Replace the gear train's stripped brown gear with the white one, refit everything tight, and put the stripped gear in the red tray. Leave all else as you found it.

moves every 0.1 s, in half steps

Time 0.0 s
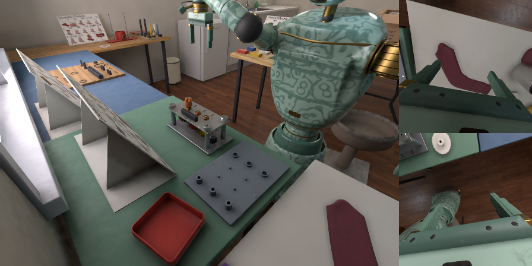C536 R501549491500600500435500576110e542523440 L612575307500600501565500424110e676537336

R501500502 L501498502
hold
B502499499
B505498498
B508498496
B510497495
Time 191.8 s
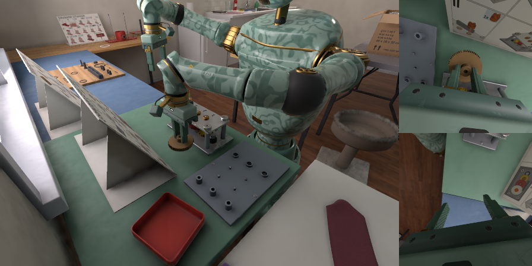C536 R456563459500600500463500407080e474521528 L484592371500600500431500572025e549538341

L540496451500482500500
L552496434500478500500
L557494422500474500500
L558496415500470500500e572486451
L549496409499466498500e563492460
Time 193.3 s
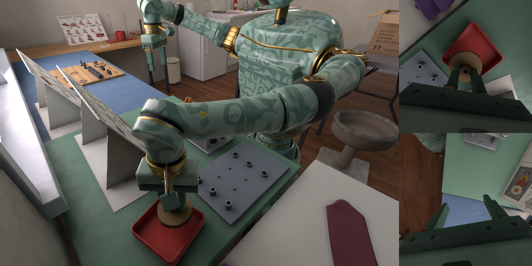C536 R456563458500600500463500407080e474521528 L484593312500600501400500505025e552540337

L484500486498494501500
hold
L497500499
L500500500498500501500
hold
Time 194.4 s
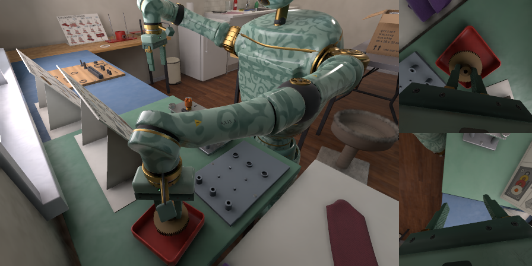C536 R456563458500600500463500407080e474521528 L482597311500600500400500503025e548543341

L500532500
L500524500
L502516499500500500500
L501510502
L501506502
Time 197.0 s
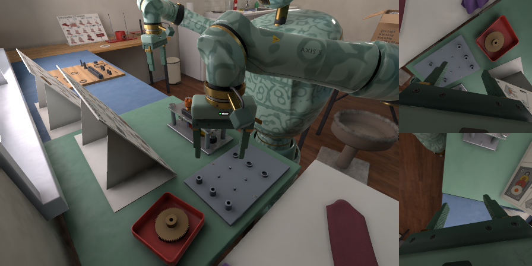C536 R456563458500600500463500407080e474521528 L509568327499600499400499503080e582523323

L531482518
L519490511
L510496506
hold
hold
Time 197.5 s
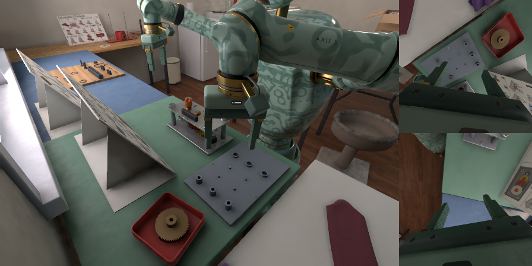C536 R456563458500600500463500407080e474521528 L515565330500600500400500503080e586521322

L500498500
hold
hold
hold
hold
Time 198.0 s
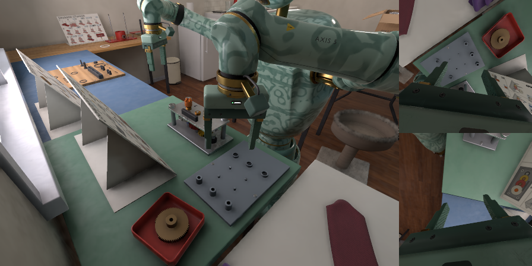C536 R456563458500600500463500407080e474521528 L515564330500600500400500503080e586521322

hold
hold
hold
hold
hold
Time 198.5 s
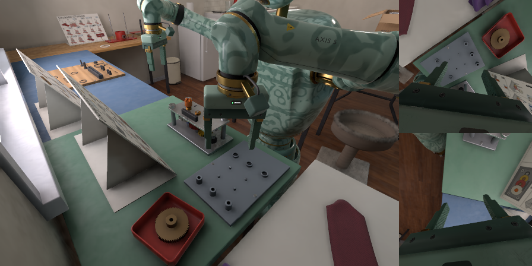C536 R456563458500600500463500407080e474521528 L515564330500600500400500503080e586521322

done
